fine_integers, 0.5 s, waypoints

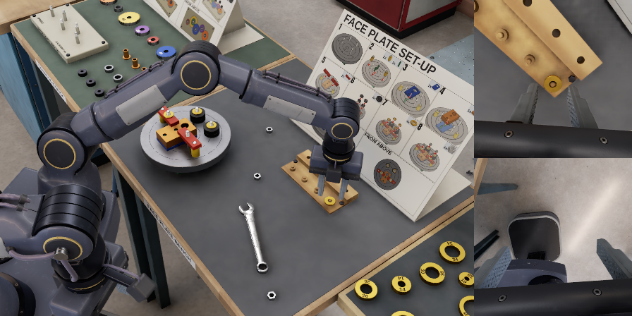R 398 -199 310, 0 0 -100, 0 -100 0, 110. L 614 390 49, 0 0 -100, 99 11 0, 37. Base. Camera 728 -518 1046, -25 66 -70, 94 35 -1
39835,-19883,31024,-31413,23,26,11000,61409,38974,4929,20995,23366,9,3707,0,0,0

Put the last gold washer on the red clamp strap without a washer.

39864,-19862,31009,-31412,23,16,11000,61420,39041,2614,20969,23404,-10,3707,4,0,1
